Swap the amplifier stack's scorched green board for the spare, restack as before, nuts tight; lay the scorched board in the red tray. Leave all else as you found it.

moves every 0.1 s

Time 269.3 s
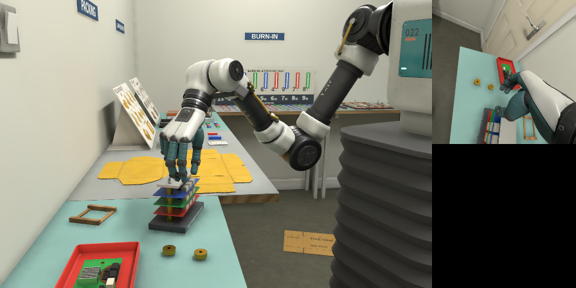C512 R487557442499600500458500409038t515520625i524573625m506573625r491540566l479539560e556554489

R506499486500480500500
R506500485500480499500
R508502480500483499500
R510506473500487500500
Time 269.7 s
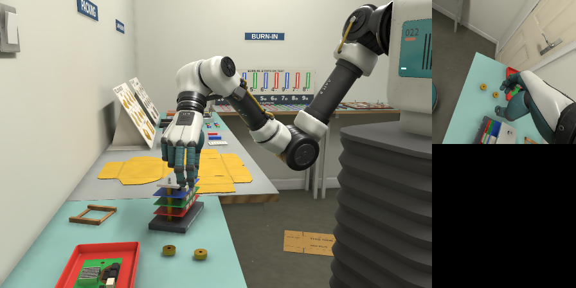C512 R489558436501600500481500402038t515520625i524573625m506573625r491540566l479539560e553553484

R513517466500492500500
R514528462
R513540466
R510545475
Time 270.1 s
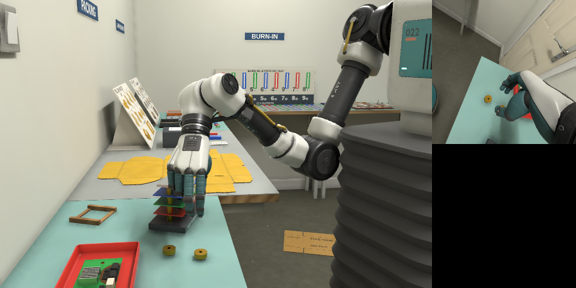C512 R494570423501600500486500401038t515520625i524573625m506573625r491540566l479539560e561555468

R507544487
R504535495
R502521499
R501508499
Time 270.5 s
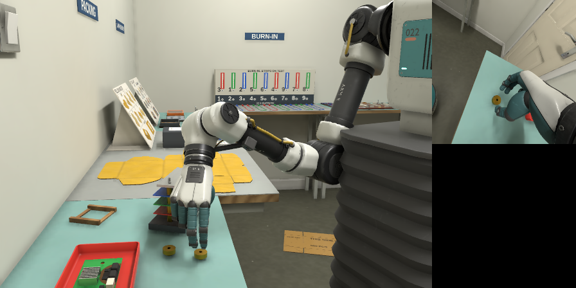C512 R495583421501600500486500401038t515520625i524573625m506573625r491540566l479539560e567557466

hold
hold
hold
R500507499
R499515499500500501500
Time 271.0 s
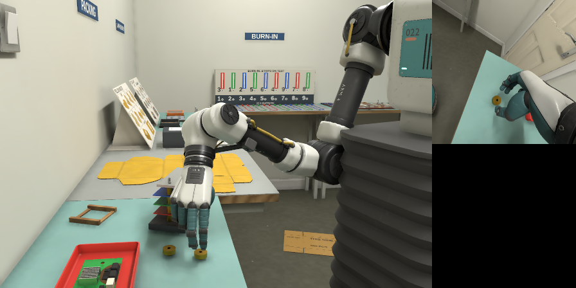C512 R495584420500600500486500401038t515520625i524573625m506573625r491540566l479539560e567557466

R499519500
R500514500
R501507500
hold
